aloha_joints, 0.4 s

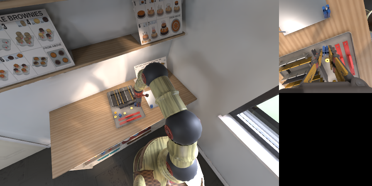R joints -15 29 44 83 0 25 -74, 564 146 904, 0 0 -100, -100 2 0, 21. Torso joints 386. Base. Camera 52 188 1865, 56 -6 -83, -9 -100 0
[-0.265, 0.499, 0.763, 1.441, 0.005, 0.429, -1.288, 0.16, 0.386, 0.000, 0.000, 0.000]

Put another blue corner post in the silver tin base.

[-0.239, 0.418, 0.708, 1.463, 0.003, 0.541, -1.353, 0.09, 0.386, 0.000, 0.000, 0.000]
